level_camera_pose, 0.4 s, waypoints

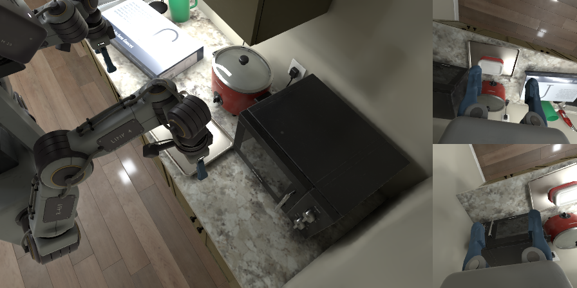R -32 577 280, 0 100 0, -56 0 83, 72. L -286 550 577, 0 100 0, -56 0 83, 72. Base. Camera 1946, 4 87 49, 100 -4 0
R492644320500600500444500583072 L429638394500600500444500583072 B500500500

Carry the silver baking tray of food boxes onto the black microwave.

B486515500
